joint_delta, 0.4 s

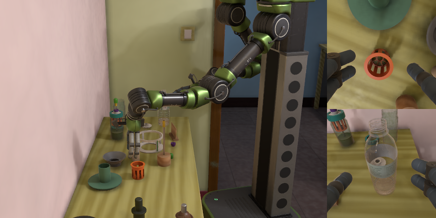R joints -13 -47 137 45 -27 58, 386 -165 153, 89 -16 -42, -17 -99 0, 79, tips 0 -48 146, 12 47 147, -12 47 147. L joints 17 46 53 38 -101 78, 720 346 120, 12 5 -99, 1 -100 -5, 68, tips 0 43 145, 12 -42 146, -12 -42 146. Torso joints 564. Camera 958 1827 823, -23 -91 -33, -97 24 0

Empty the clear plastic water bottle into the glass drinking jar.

R500499512485492517501t500500500i500500500m500500500 L501501511502491507501t500500500i500499500m500499500 T473
